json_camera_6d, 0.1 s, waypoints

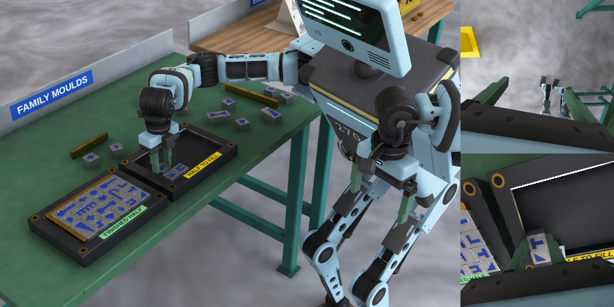R -194 32 1588, 0 82 57, 62 -45 64, 35. L 296 95 1123, 0 82 57, -60 -46 65, 110. Base. Camera 997, 0 -82 -57
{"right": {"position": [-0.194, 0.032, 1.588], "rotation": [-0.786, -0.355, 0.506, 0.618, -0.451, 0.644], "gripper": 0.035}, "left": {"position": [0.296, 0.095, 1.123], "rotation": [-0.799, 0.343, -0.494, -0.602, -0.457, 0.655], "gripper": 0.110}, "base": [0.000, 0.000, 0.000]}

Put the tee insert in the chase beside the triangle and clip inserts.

{"right": {"position": [-0.194, 0.039, 1.586], "rotation": [-0.783, -0.358, 0.510, 0.623, -0.448, 0.642], "gripper": 0.000}, "left": {"position": [0.296, 0.095, 1.123], "rotation": [-0.799, 0.343, -0.494, -0.602, -0.457, 0.655], "gripper": 0.110}, "base": [0.000, 0.000, 0.000]}
